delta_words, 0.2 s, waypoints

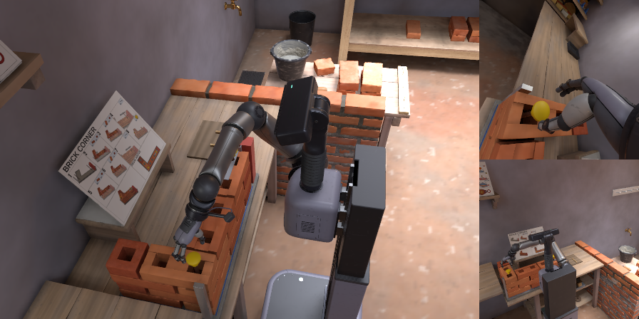R -203 1012 623, 0 100 0, -69 0 -72, 63, tips 13 1 105, 20 77 105, 5 77 105, -8 34 55. Base. Camera 1344, -5 72 69, 100 7 0

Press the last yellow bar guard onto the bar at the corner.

R right 47 up 34 near 12 tipaway 0 open 1t500500500i500500500m500500500r500500500 B500501500
